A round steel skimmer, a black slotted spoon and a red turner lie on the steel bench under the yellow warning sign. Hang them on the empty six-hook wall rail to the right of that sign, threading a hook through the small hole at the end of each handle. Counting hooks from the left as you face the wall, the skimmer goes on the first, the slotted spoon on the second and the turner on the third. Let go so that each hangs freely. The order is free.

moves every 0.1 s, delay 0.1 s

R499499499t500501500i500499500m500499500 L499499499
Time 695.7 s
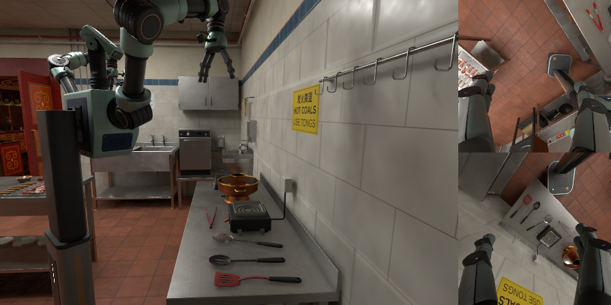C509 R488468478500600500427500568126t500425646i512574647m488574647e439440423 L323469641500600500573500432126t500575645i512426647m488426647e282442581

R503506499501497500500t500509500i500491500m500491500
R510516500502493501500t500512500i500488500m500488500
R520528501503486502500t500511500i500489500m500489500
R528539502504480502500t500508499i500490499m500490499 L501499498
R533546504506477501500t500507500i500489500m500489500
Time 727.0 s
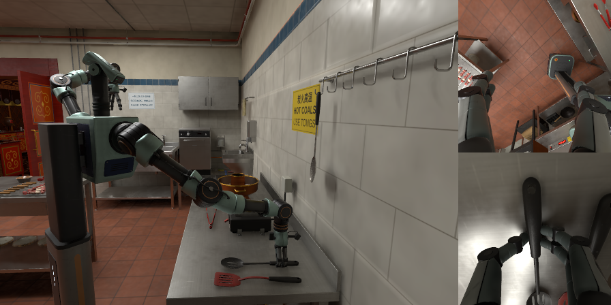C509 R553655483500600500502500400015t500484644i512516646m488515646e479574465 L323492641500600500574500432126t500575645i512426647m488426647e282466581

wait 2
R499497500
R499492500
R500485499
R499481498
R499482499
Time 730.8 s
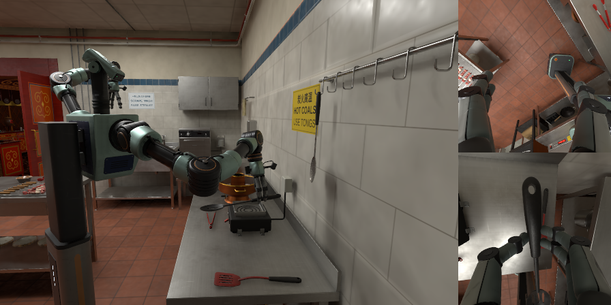C509 R531581483517597484508482402015t500484644i512516646m488515646e479548429 L323490641500600500574500432126t500575645i512426647m488426647e282463581

R502444499503502488500
R508443497505504490500
R513445495508505492500e495455489
R517445489510506495500e491446488
R518442483511507499500e485439487
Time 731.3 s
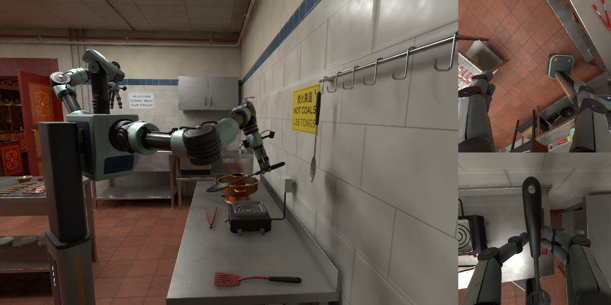C509 R536552482535593490499490401015t500484644i512516646m488515646e480524421 L323490641500600500574500432126t500575645i512426647m488426647e282463581

R514442478512507505500
R510441474511507509500
R507442474508504512500t500529484m500475488
R507443478505501511500
R516443485499498503500
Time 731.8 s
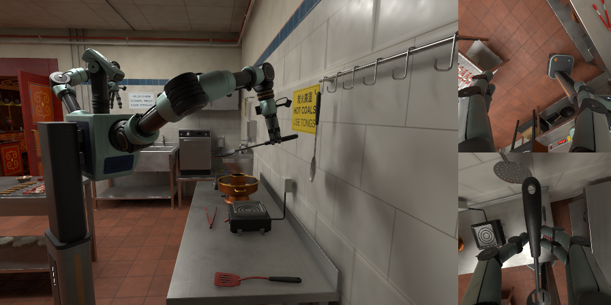C509 R542521469522597503488506401015t500484644i512516646m488515646e469489420 L323490640500600500574500432126t500575645i512426647m488426647e282463581

R526446491494496494500
R534448492492495488500
R535451491493496485500
R530455490496496485500
R523460491500496488500
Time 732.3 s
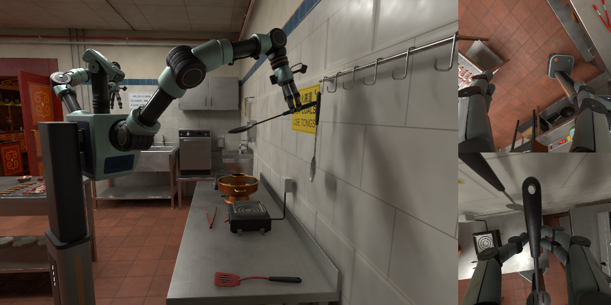C509 R558494465536593496495497400015t500484644i512516646m488515646e466467440 L323490641500600500574500432126t500575645i512426647m488426647e282463581

R515470494503496493500
R510477498505496496500
R505487500
R501495501501499499500
hold
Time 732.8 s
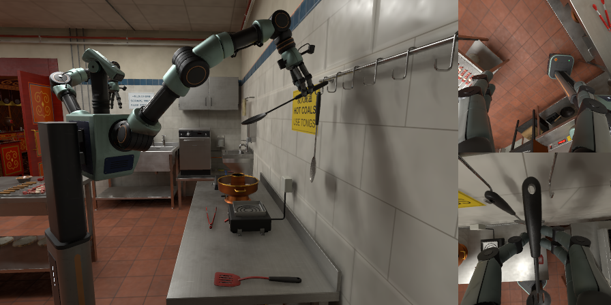C509 R565482463545589502501502400015t500484644i512516646m488515646e468465449 L323490641500600500574500432126t500575645i512426647m488426647e282463581

hold
hold
R498499498
hold
hold
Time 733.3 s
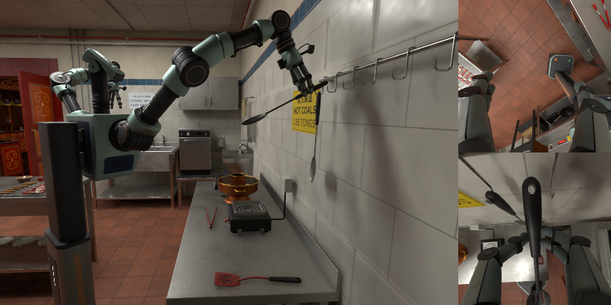C509 R565482463545589502501502400015t500484644i512516646m488515646e468465448 L323490641500600500574500432126t500575645i512426647m488426647e282463581

hold
hold
hold
R497499498
hold
hold
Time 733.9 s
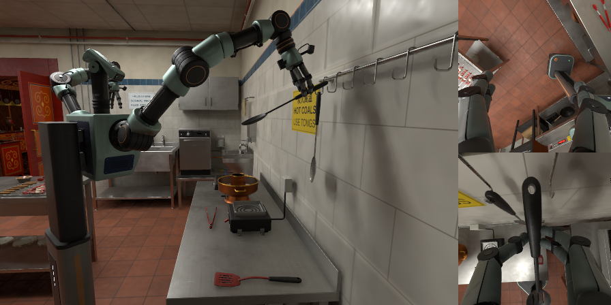C509 R565482463545589502501502400015t500484644i512516646m488515646e468465448 L323490641500600500574500432126t500575645i512426647m488426647e282463581

hold
R498499500
hold
R498498496
R498497491
R497496486
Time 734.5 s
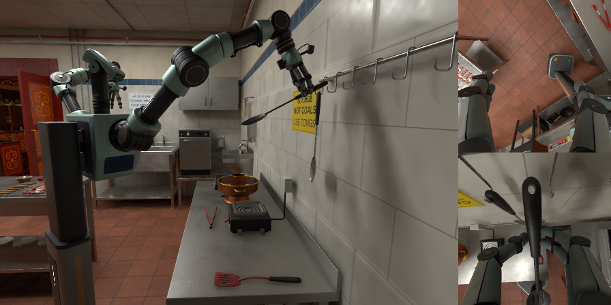C509 R564482463545589502501502400015t500484644i512516646m488515646e468465448 L323490641500600500574500432126t500575645i512426647m488426647e282463581

R497496483500501501500
R498498484
R498501489499501501500
R498503494499500501500
R498504498499500502500
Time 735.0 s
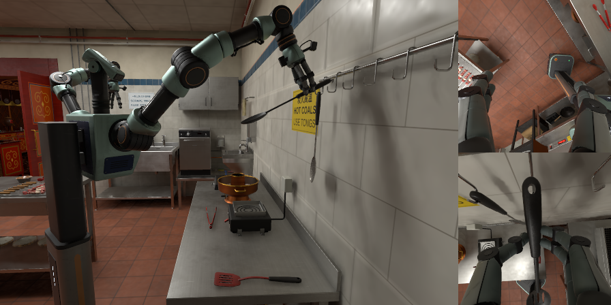C509 R564482456544590502500502400015t500484644i512516646m488515646e468466446 L323490641500600500574500432126t500575645i512426647m488426647e282463581

R499504499499500503500
R499503500499500503500
R499503500500500503500
R499503499500500503500
R499502499
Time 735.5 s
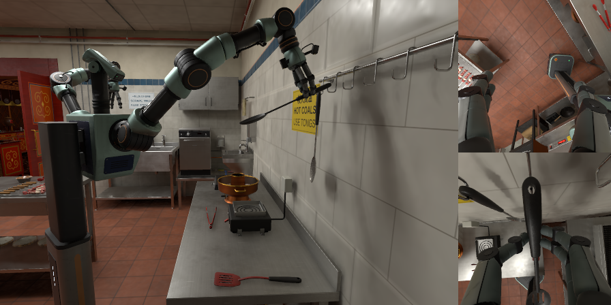C509 R564484456540592501500501400015t500484644i512516646m488515646e470467448 L323490641500600500574500432126t500575645i512426647m488426647e282463581

hold
hold
hold
R499502499499500499500
R500506499499500496500
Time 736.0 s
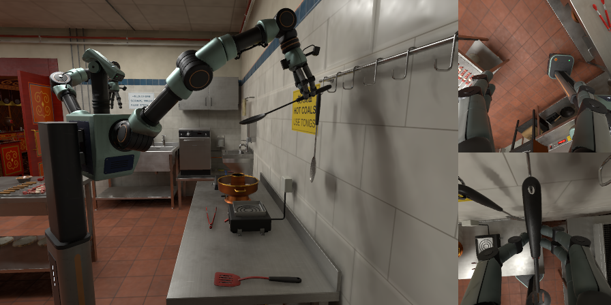C509 R564485456539592500500500400015t500484644i512516646m488515646e471468449 L323490641500600500574500432126t500575645i512426647m488426647e282463581

R501510499499500492500
R501511498500500488500
R502511499500500485500
R503510500500500484500
R504509501500501484500
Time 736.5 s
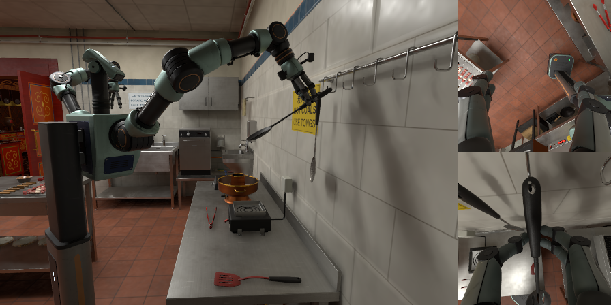C509 R566491455556583498500498400015t500484644i512516646m488515646e465471432 L323490640500600500574500432126t500575645i512426647m488426647e282463581

R505509501501501484500
R505509501500501484500
R505508500499502485500
R505506500499502487500
R503504500500501490500
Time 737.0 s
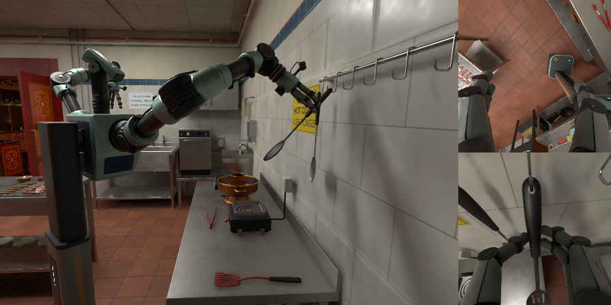C509 R569495456576565497497498400015t500484644i512516646m488515646e467491416 L323490641500600500574500432126t500575645i512426647m488426647e282463581

R500501500500501495500
R499499500
hold
hold
hold
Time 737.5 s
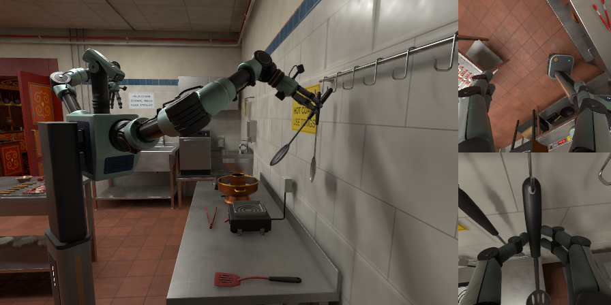C509 R571496456581558496496498400015t500484644i512516646m488515646e471502415 L323490641500600500574500432126t500575645i512426647m488426647e282463581

L499501499
Re496494500 L499504499e500504500
R498498499e492489500 L498507500e500508500
Re490487501 L497511500e501512500
Re489487503 L498513499e501514500
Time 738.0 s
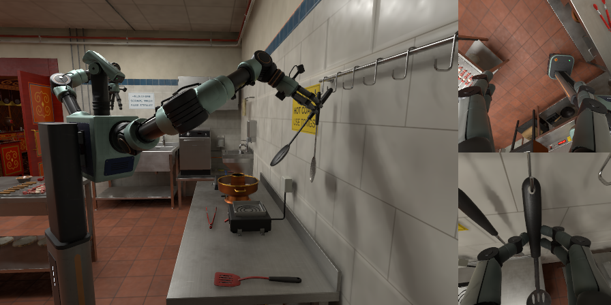C509 R571496456581558495496498400015t500484644i512516646m488515646e469500415 L323492641500600500574500432126t500575645i512426647m488426647e282465581

R498497499e489488505 L498516499e501516500
Re489490507 L499517500e501518500
Re490493509 L499519500e501520500
Re490496510 L498520499e500520500
Re491498511 L498521499e499522500
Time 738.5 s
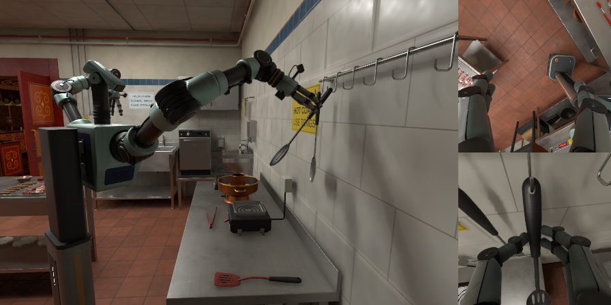C509 R571496456581558495496498400015t500484644i512516646m488515646e464495418 L323502641500600500574500432126t500575645i512426647m488426647e282474581

Re492500511 L498520499e500520500
Re493501511 L499519499e501520500
R499499499e494503512 L499518499e501519500
Re495504511 L499516499e501517500
Re496504509 L498514499e500515500
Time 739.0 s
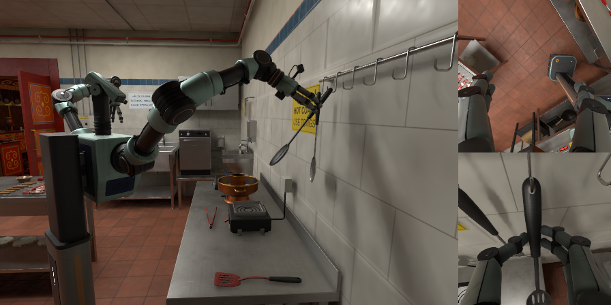C509 R571496456581558496496498400015t500484644i512516646m488515646e460495424 L323513641500600500574500432126t500575645i512426647m488426647e282485581

Re497503507 L498511499e500512500
Re498503506 L498508499e500509500
L499505499e500505500
hold
hold
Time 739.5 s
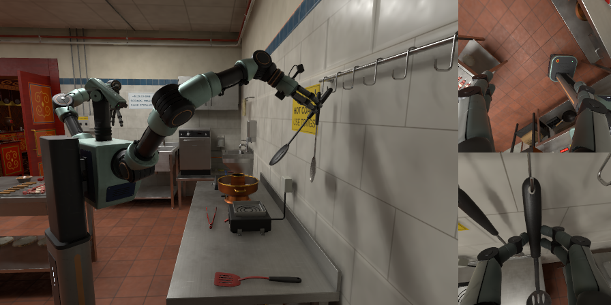C509 R571496456581558496496498400015t500484644i512516646m488515646e459496428 L323517641500600500574500432126t500575645i512426647m488426647e282491581

R499500499500500499500
R501501499499501496500
R503503499499502493500t500529485m500474487
R506505499500502489500
R507506500500502486500
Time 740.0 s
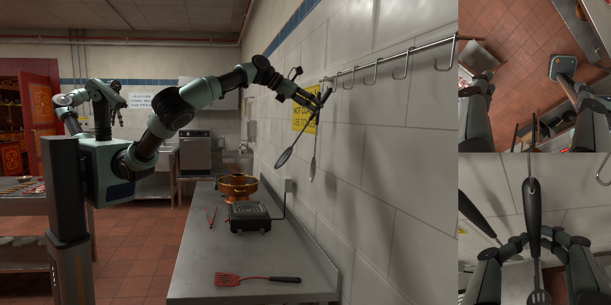C509 R572497456584554494494497400015t500484644i512516646m488515646e459498425 L323518641500600500574500432126t500575645i512426647m488426647e282491581

R508506500500503485500
R508505501500504485500
R508505501499504485500
R508504501499504485500
R509503501500504485500
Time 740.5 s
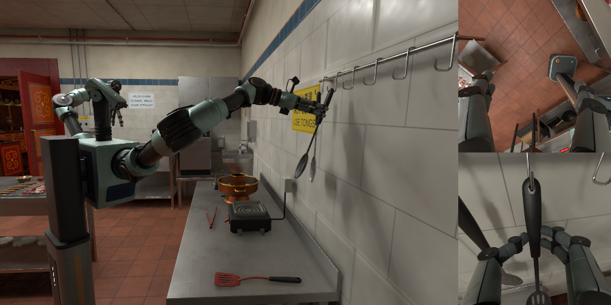C509 R577500456595527488488498401015t500483644i512516646m488515646e464513417 L323518641500600500574500432126t500575645i512426647m488426647e282491581

R508503500500504485500
R506502500500503488500
R505501500500502491500t500522489i500481492m500480491
R502499499500501495500t500508497i500493498m500493498
Rt500499500i500501500m500501500
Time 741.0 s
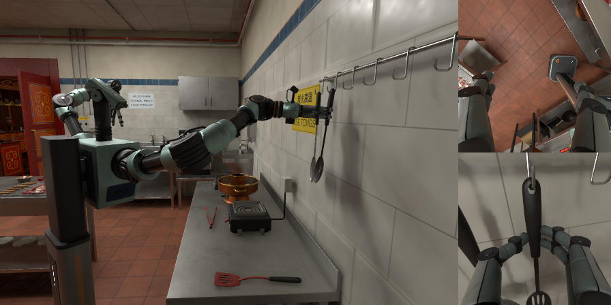C509 R582501457598507483483501402015t500483645i512516646m488515646e472528416 L323517640500600500574500432126t500575645i512426647m488426647e282491581

Rt500498500i500502500m500502500
Rt500498500i500503500m500503500
Rt500497500i500504500m500504500
Rt500490500i500509500m500511500
Rt500491500m500509500
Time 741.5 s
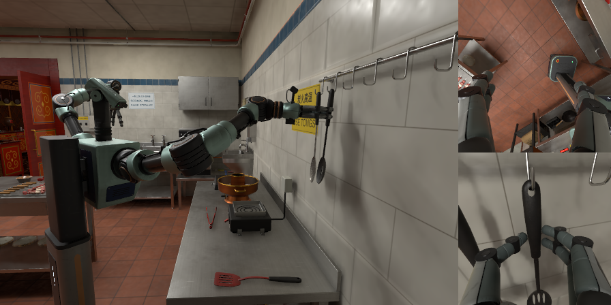C509 R582501457598506483482502402024t500479645i512520646m488519646e472530416 L323518641500600500574500432126t500575645i512426647m488426647e282491581

hold
Rm500503500
hold
hold
hold
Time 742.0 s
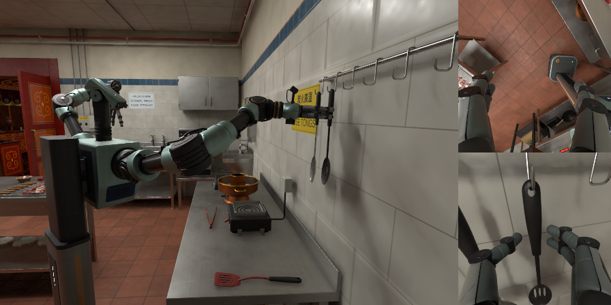C509 R582501457598506483482502402040t500471645i512527646m488527646e472530416 L323518641500600500574500432126t500575645i512426647m488426647e282491581

hold
hold
hold
R487499501501500503500
R475501504501501508500
R469515507500503512500
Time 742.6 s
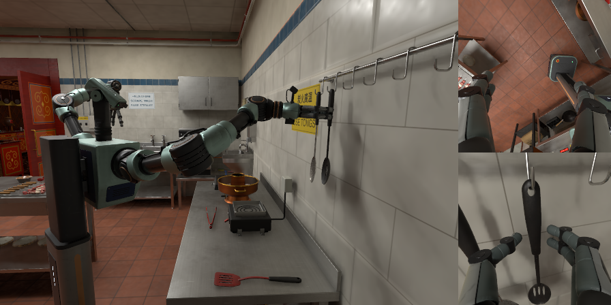C509 R580501457598508483482502402040t500471645i512527646m488528646e472530416 L323518641500600500574500432126t500575645i512426647m488426647e282491581

R469532509498504514500
R473544509498505516500
R478550508497505518500
R481552506496504518500
R482552505496503519500e506511504
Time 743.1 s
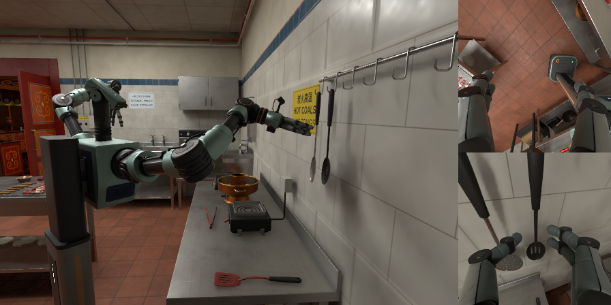C509 R566518462591532475476494403040t500471645i512528646m488528646e474535416 L323518641500600500574500432126t500575645i512426647m488426647e282491581

R484551504496503518500
R485552503496503519500
R488553502498502519500
R490552500499502518500
R492554501499501518500e508529506
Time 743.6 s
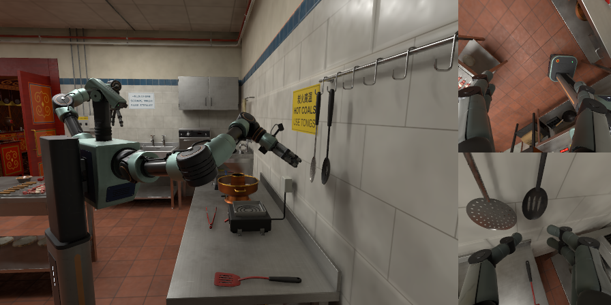C509 R558547464575559468476480405040t500471645i512528646m488528646e476539418 L323518641500600500574500432126t500575645i512426647m488426647e282491581

R493553500499501517500e505520505
R493554499500501517500e503515504
R492552498501501516500e503519505
R490553498501501516500e502523504
R489556497501501517500
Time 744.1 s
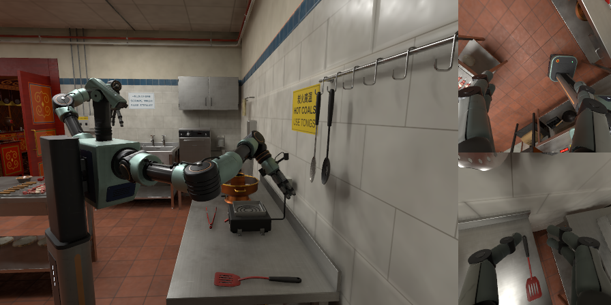C509 R554576465552579467481473406040t500471645i512528646m488528646e479551421 L323518641500600500574500432126t500575645i512426647m488426647e282491581

R489557496501500517500
R489557495502499517500
R489557495504499517500
R489556494505499516500
R491557493506498515500
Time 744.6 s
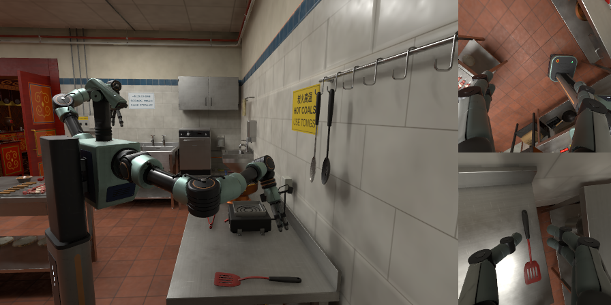C509 R548608463525592471490472404040t500471645i512528646m488528646e479564423 L323518641500600500574500432126t500575645i512426647m488426647e282491581

R494557492508498514500
R499557491512498512500
R505557489515499509500
R508545489513501505500
R509534491511503503500
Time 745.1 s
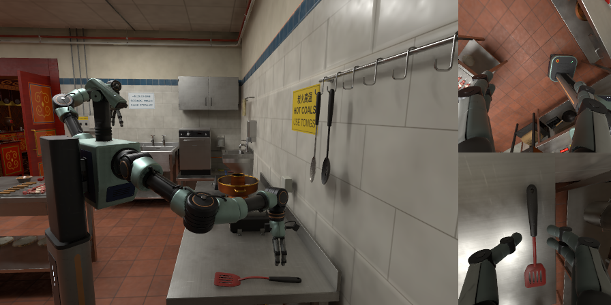C509 R546639459503599489498489401040t500471645i512528646m488528646e477576425 L323518641500600500574500432126t500575645i512426647m488426647e282491581

R507518495507502501500
hold
hold
R499498499500500499500
hold
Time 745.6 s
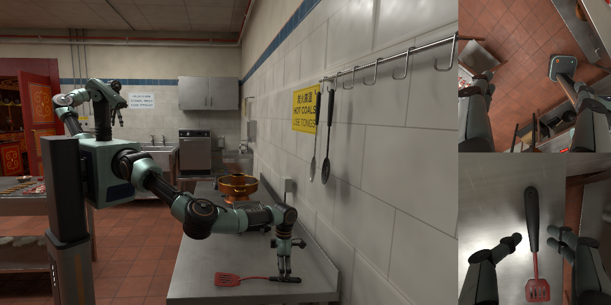C509 R549649457500600500496500400040t500471645i512528646m488528646e476582428 L323518641500600500574500432126t500575645i512426647m488426647e282491581

hold
hold
hold
hold
R500498501
hold
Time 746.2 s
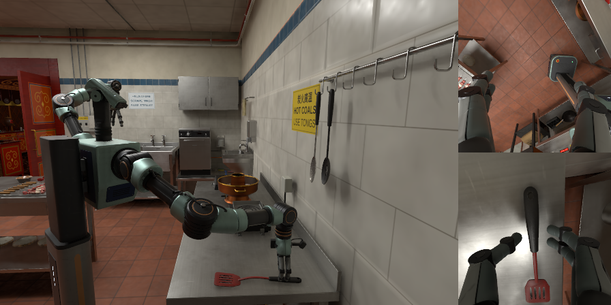C509 R549649457500600500496500400040t500471645i512528646m488528646e476581427 L323518641500600500574500432126t500575645i512426647m488426647e282491581

hold
hold
R496501500t500501500m500499500
R494504502t500507499i500495499m500495499
R495508502t500502500i500498500m500498500
R496512501t500511497i500491498m500491498
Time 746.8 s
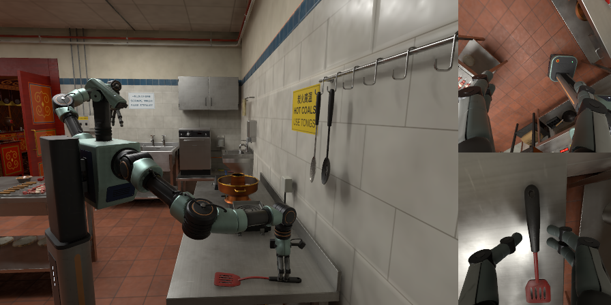C509 R549650458501600500496500400038t500472645i512527646m488527646e476581427 L323518641500600500574500432126t500575645i512426647m488426647e282491581

R498512500t500500501i500499501m500499501
R499510500t500507498i500495499m500495499
R499505500t500496502i500502501m500502501
R499501499
R499499499500500500500m500503501
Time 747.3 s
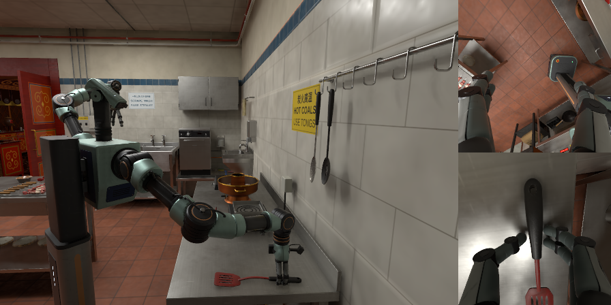C509 R548655458500600500496500400025t500479644i512521646m488521646e475585429 L323518641500600500574500432126t500575645i512426647m488426647e282491581

Ri500502501m500503501
Rt500503501i500497501m500498501
R499500500t500504500i500496500m500496500
Rt500505500i500495500
R499501500t500506500i500495500m500495500
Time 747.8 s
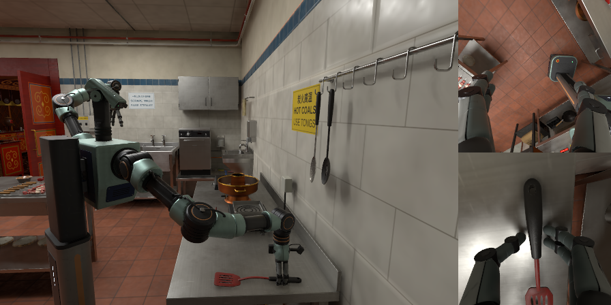C509 R548655458500600500496500400026t500478646i512521647m488521647e475585429 L323518641500600500574500432126t500575645i512426647m488426647e282491581

Ri500495500m500495500
Rt500505500i500495500
Rt500501500i500499500m500495500
Rt500508497i500495498m500495498
Rt500520491i500486494m500486494
Rt500531483i500477489m500478489
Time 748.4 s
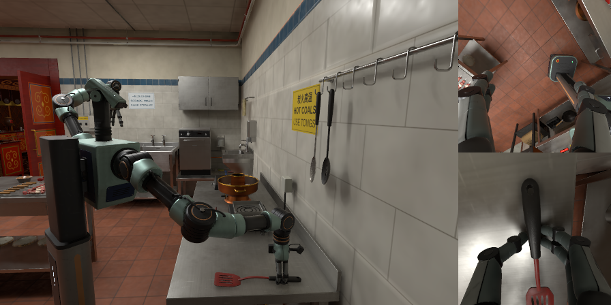C509 R548655458500600500496500400018t500482646i512517647m488516647e475585429 L323518641500600500574500432126t500575645i512426647m488426647e282491581

Rt500533481i500475488m500476488
Rm500476489
Rt500531482
hold
Rt500531483
R499499499
R499496499
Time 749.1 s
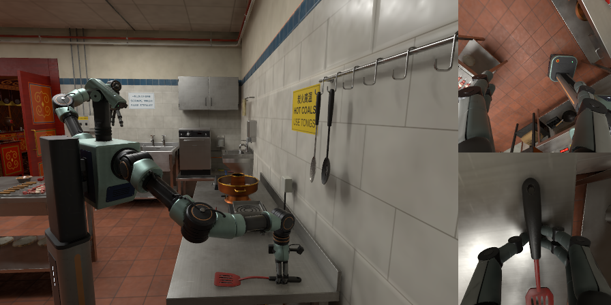C509 R548655458500600500496500400015t500484645i512516646m488515646e475585429 L323518641500600500574500432126t500575645i512426647m488426647e282491581

R499491499500500501500
R500485499
R500481500
R499482500
R498485500
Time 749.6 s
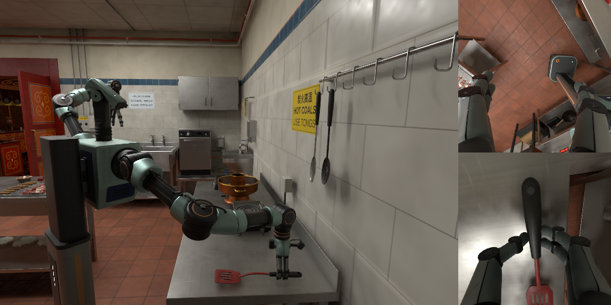C509 R548650458500600500496500400015t500484645i512516646m488516646e475582427 L323517641500600500574500432126t500575645i512426647m488426647e282491581

R499491499
R499496499
hold
hold
R499498500 L498499500
R499494500e500496500 L498496500e500496500
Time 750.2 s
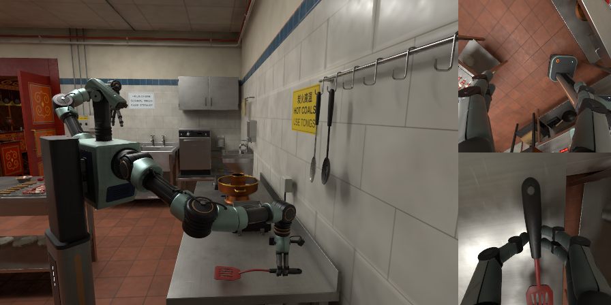C509 R548647458499600500496500400015t500484645i512516646m488516646e476579426 L323517641500600500574500432126t500575645i512426647m488426647e282491581

R499488500e500489500 L498489499e500489500
R499481499e500482500 L499482499e500482500
R499475499e500477499 L499475499e502477500
R499471499e501474499 L498472500e504474499
R499474500e500477500 L498475500e502477500
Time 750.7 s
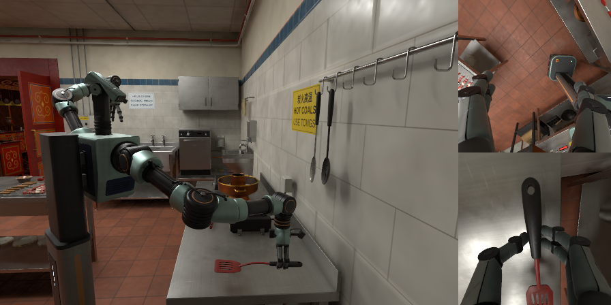C509 R548638458500600500496500400015t500484645i512516646m488516646e476572426 L323509641500600500574500432126t500575645i512426647m488426647e282484580

R499476500e500478500 L499477499e501478500
R498478500e500479500 L499479499e500479500
R498477499e500479500 L499479500e500479500
R499478499e500479500 L498479500e500479501
R499478499e500480501 L498479500e500479501
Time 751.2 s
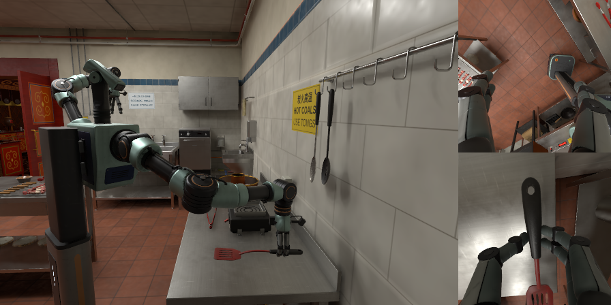C509 R548626458499600500496500400015t500484645i512516646m488516646e476560425 L323497641500600500574500432126t500575645i512426647m488426647e283472580

R499478500e500480501 L498479499e500479500
R499481500e500482502 L499483499e498481501
R499487499e499488502 L499488499e496486502
hold
hold
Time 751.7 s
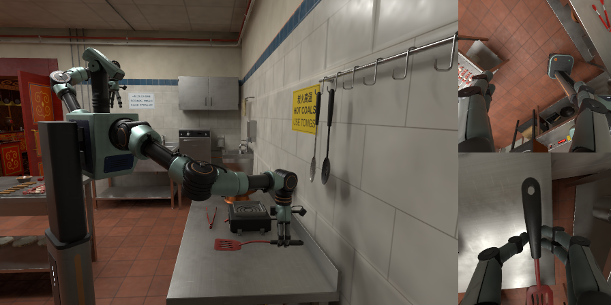C509 R548618458500600500496500400015t500484645i512516646m488516646e476551426 L323489641500600500573500432126t500575645i512426647m488426647e282462581

hold
Rt500530484m500475488
L498499499
R497496500
R493491500499502502500
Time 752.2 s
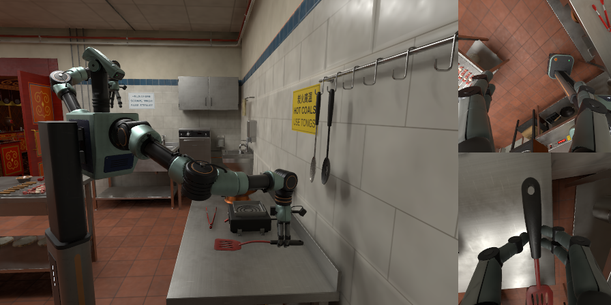C509 R548618458499600500496500400015t500484645i512516646m488516646e476550426 L323489641500600500574500432126t500575645i512426647m488426647e282462581

R490484499498504503500
R489476497498504504500
R490467496497504504500
R492458494496505504500
R493453493496505504500
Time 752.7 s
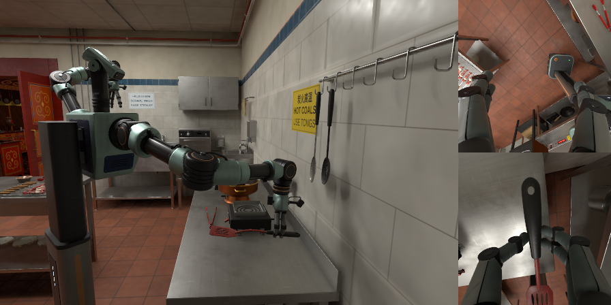C509 R544608458495600497490496401015t500484645i512516646m488516646e477542423 L323489641500600500574500432126t500575645i512426647m488426647e282462581

R495450493496504503500
R497450492496504502500
R499450493497504501500e502457499 Le500500500
R499448493498504501500e501466499
R498445492499504501500e498481499
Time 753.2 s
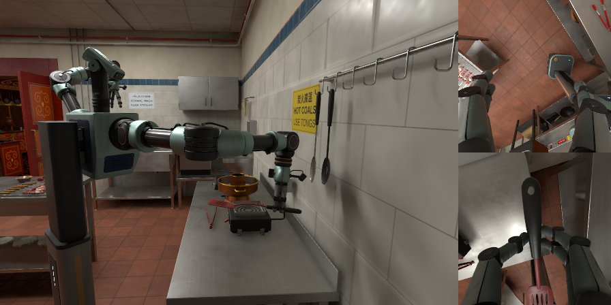C509 R543580454490599490482488402015t500484645i512516646m488516646e479522421 L323488641500600500574500432126t500575645i512426647m488426647e282462581

R498442491499504500500e497471500
R499440490499504499500
R499441490500504498500
R500439491501504497500
R501440491501503496500
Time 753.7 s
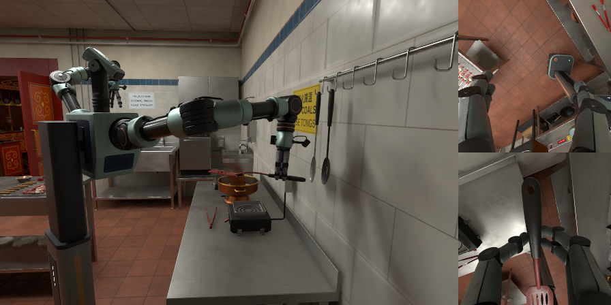C509 R543550450492599490474488404015t500484645i512516646m488516646e477505421 L323489641500600500574500432126t500575645i512426647m488426647e282462581

R503440491501503495500
R505441491502502493500
R509441492503501491500
R513442492502500488500
R517444493501499486500
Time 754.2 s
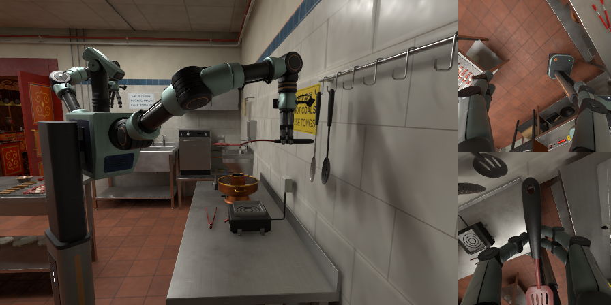C509 R546522446502600493470494405015t500484645i512516646m488516646e472484426 L323489641500600500574500432126t500575645i512426647m488426647e282462581

R521445493500498484500
R524448494498498483500
R524451495497497483500
R522457496497497485500
R518466497498497487500
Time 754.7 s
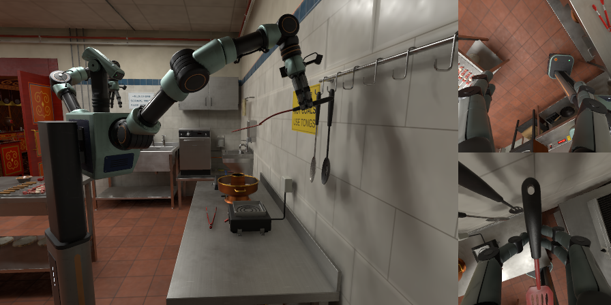C509 R560492442533594491473500404015t500484645i512516646m488516646e469471437 L323489641500600500574500432126t500575645i512426647m488426647e282462581

R513475497498498490500
R508482497499499493500
hold
R500497499500500499500
hold
